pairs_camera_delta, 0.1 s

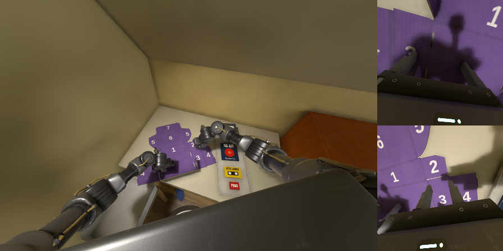R 70 145 915, -19 45 87, 95 -13 27, 40. L -168 287 871, -6 45 89, 96 -22 18, 110. Base. Camera 875, 0 -63 -78

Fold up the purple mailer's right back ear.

R: position x=-3 y=-20 z=+40 rotation rx=+3.0 ry=+0.3 rz=+0.4 | L: position x=+0 y=+5 z=+8 rotation rx=+0.0 ry=+0.2 rz=-0.1 | base forward=+0 left=+0 turn_left=+0.0
